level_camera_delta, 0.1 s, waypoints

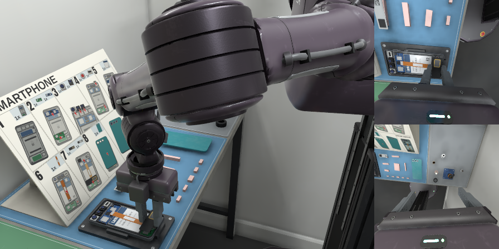R 39 169 1014, 0 100 0, 17 0 99, 110. L -79 505 517, 0 100 1, 93 0 -36, 23. Base. Camera 548, 0 48 88, 100 1 0

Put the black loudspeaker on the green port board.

R500500500500500500500 L500501499499500500498 B500499500
